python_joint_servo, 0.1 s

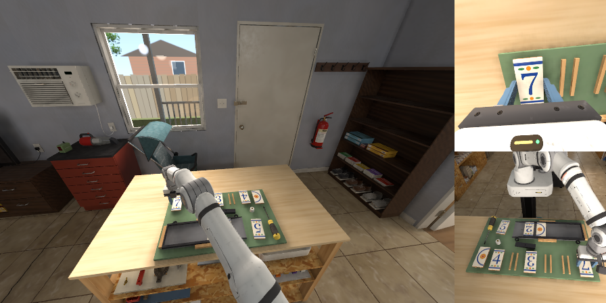R joints -27 68 46 -1 66 29, 715 334 34, 0 -1 -100, -3 -100 1, 54. Torso joints 531. Camera 13 136 749, 87 -14 -48, -16 -99 0
arm.servo_j([-0.475, 1.187, 0.811, -0.010, 1.153, 0.513])
arm.gripper.move(0.054)
torso.move(0.531)

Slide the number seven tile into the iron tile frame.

arm.servo_j([-0.474, 1.162, 0.821, -0.010, 1.168, 0.513])
arm.gripper.move(0.045)
